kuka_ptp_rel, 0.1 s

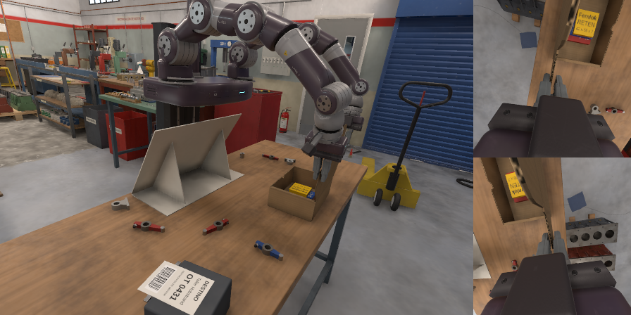R joints 1 57 28 46 21 52 -107, 578 -134 185, -3 28 -96, 100 6 -1, 11. L joints 7 47 40 49 22 47 -109, 556 185 186, 2 -27 -96, -100 -6 0, 11. Torso joints 848. Base. Camera 740 -794 463, -52 77 -36, 81 58 7

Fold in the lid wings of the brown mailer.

R: PTP_REL {A1 0.04, A2 -0.39, A3 0.36, A4 0.45, A5 0.20, A6 -0.54, A7 0.75}
R: GRIP(2.9)
L: PTP_REL {A1 0.02, A2 -0.47, A3 0.37, A4 0.49, A5 0.21, A6 -0.46, A7 0.49}
L: GRIP(3.3)
